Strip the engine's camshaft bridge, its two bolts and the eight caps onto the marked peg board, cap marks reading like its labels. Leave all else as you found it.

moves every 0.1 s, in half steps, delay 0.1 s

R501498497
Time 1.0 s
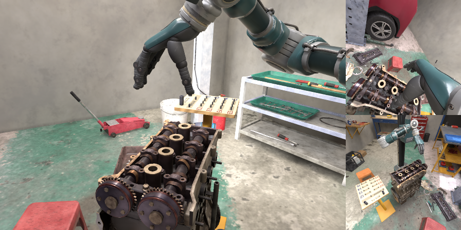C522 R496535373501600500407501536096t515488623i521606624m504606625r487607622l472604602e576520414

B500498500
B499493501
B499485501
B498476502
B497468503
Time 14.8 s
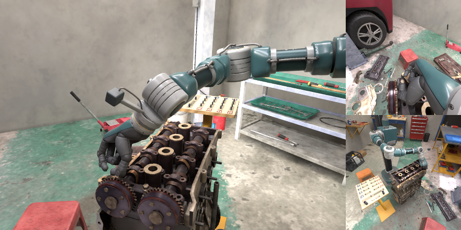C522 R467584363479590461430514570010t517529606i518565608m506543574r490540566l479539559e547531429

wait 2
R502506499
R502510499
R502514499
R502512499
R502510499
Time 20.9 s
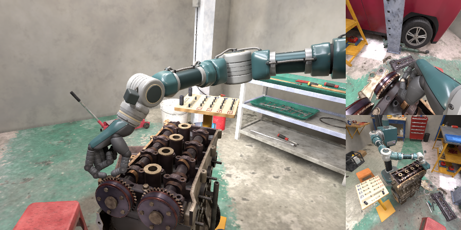C522 R467587363514589458401514496004t518533607i518559608m506545563r490543557l478542551e550534436

R508476504514512503500t500493501i499509500m500499504r500498502l500499501
R513468505528514505500m500500506r500499504l501498505
R519458507547516509500t499496500m500500506l500499503
R520454508558520511500m500500506r500498504l501498505
R517458508551516511500m500499505r500499505l501499504
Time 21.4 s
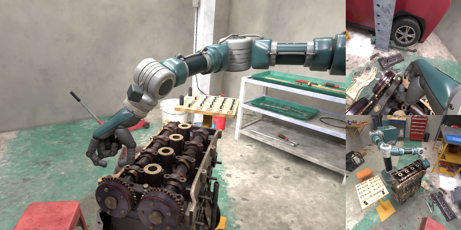C522 R469580366506598479401508510015t517526607i517568608m506544569r490541560l478540555e549525436

R512470507534512508500r500499505
R508486504517506503500m500500502
R503494501l500500502e499486491
Rl500500501e499492496
hold
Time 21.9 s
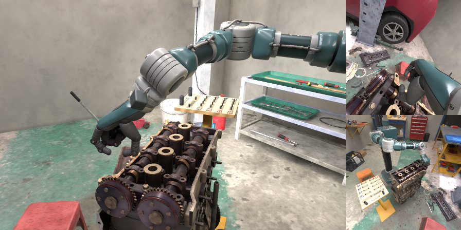C522 R471575369501600500402501518015t517526607i517568608m506544574r490540566l479539559e546515430

hold
hold
R503502498
R503504498
hold
hold
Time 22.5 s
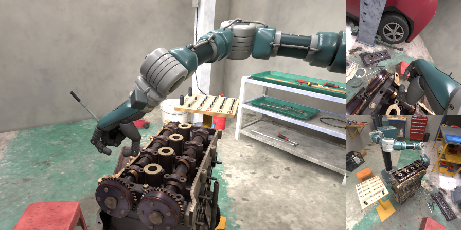C522 R471575368501600500402501518015t517526607i517568608m506544574r490540566l479539559e546514430

hold
Rt501500501i500501502
Rt501494508i498508510
Rt502480516i497522516
Rt501469516i498530513
Rt498470508i500524505
Rt497481500i501513500
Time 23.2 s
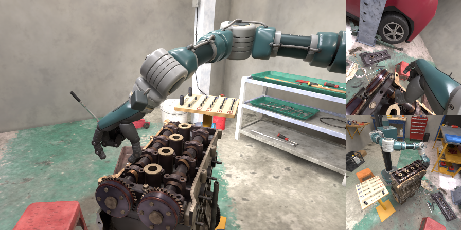C522 R471576369501600500402501518045t519507623i514591625m506544574r490540566l479539559e546515430

Rt497492498i501506499
hold
hold
hold
R510498493t500505501i500495501
R518498490t500510501i500490501
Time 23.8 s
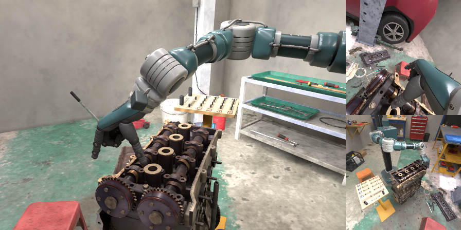C522 R471576369501600500402501518071t515488623i515604624m506544574r490540566l479539559e546514430

R524498489t500512501i500488501
R524500489t500513500
R524500486t500511500i500492499
R524500486t500512500i500491500
R525498488t500513500i500490500
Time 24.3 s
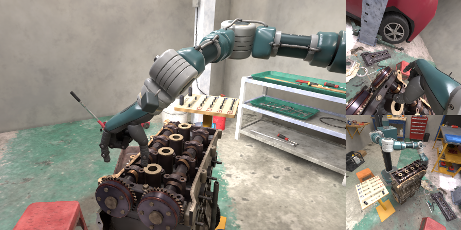C522 R477575366501600500402501518044t515507624i516587626m506544574r490540566l479539559e547514431

R527498486t500511500i500489500
R525498488t500509500i500489500
R525500488t500509500i500488500
R525500488t500509500i500487500
R524502486t500510500i500487500
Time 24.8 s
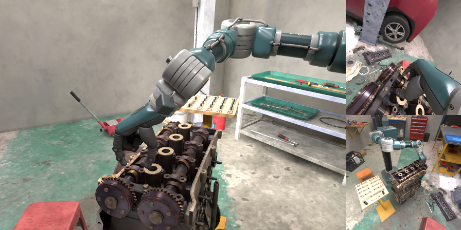C522 R483575363501600500402501518022t515521625i516572626m506544574r490540566l479539559e547514431

R524506486t500511500i500493500
R523512487t500502500i500497499e499500498
R518518490t501510497i502487496m500500499r500500499l500500499e499500498
R510522493t500502500i500498500m500499500r500500501l501500500
R507524496t501507498i501495498r500501500
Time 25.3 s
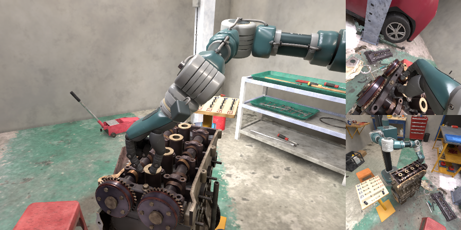C522 R488577360501600500402501518003t515532624i516558625m506544574r490540566l478539559e547514431

R503520498t502519493i503485493m500500498r500501498l500500498
R502516499t499500500i500501500m499500500r500501500l500500501
R500514500t500508498i501493498m500500499r500500499l500500499
R502512499t500501500i499499500m500500497r500500497l501501497
R502510499t499496502i498506502m500500501r500499501l500500501
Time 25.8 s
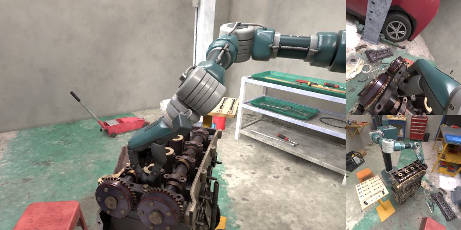C522 R489583360501600500402501518000t516540623i517552623m506543573r490541565l479539559e546517430

R502506499r500500502l500500502
Rr500500502l500499502
Rr500500501l500500501
hold
hold
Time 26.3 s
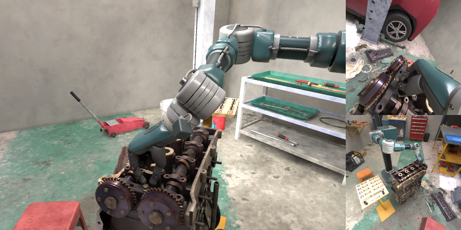C522 R489584360501600500402501518000t515536625i516557625m506543574r490540566l479539559e546517430

Ri500502501
hold
hold
R499500498
hold
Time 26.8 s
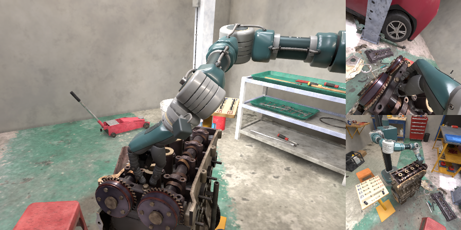C522 R489584360501600500402501518000t515536625i516558626m506543574r490540566l478539560e546517430

Ri499501500
R502500499
R503500498
R507500496
R509500489
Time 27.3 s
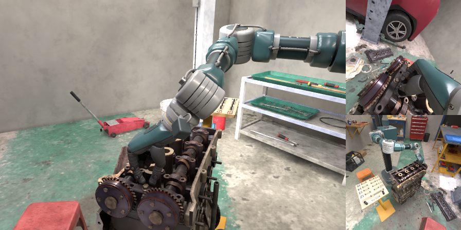C522 R489584360501600500402501518000t515536625i516559626m506543574r490540566l478539560e546517430

R511500466i500500499
R507500447
R492500457
R481502486i501494498
R478500532i500497500e505498518
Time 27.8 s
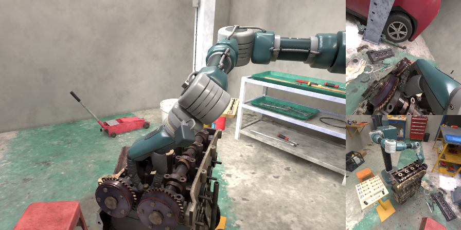C522 R489584353501600500402501518002t515536625i515561625m506543574r490540566l478539560e544518424

R489500556e511490538
R508500540e511492534
R521500513t493504498e505498514
R523502470t495506498
R513500445t498502499
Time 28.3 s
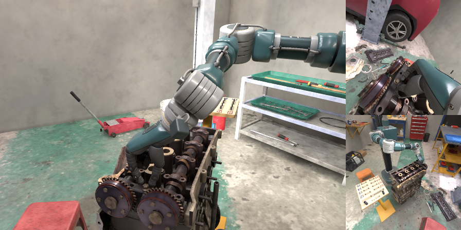C522 R489584360501600500402501518001t515535625i516558626m506543574r490540566l478539560e546517430

R495500457t500500501
R483502485t501499500
R478500532
R488500554
R508500540t499501500
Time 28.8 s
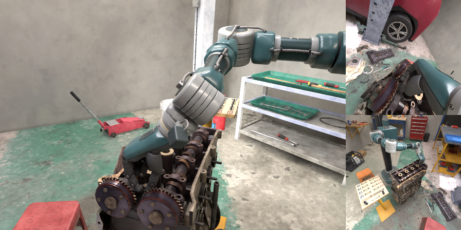C522 R487584356501600500402501518003t519533625i516558626m506543574r490540566l478539560e545518428

R522500511t494505499
R523500470t496506499e494494480
R513500445t499502500
R494500456
R482502484t501499500
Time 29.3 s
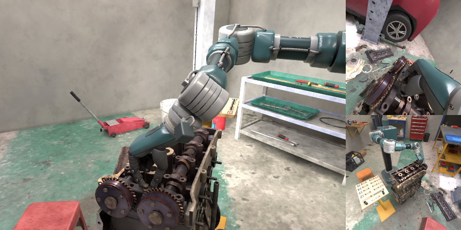C522 R489584356501600500402500519003t514536624i515564627m506543574r490540566l478539560e545517426

R478500532
R489500556
R511500541
R522500511t493505499e505496514
R522500468t495507499e494496480
